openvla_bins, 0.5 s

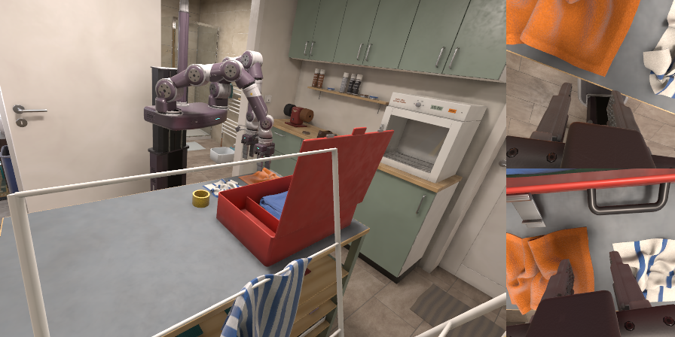R 52 -6 1274, -5 93 37, -70 23 -67, 45. L -27 -73 1436, -14 92 38, -65 21 -73, 45. Base. Camera 1462, 13 -92 -38

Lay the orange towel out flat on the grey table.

132 153 149 129 140 132 123 115 153 131 124 148 136 123 128 128 128
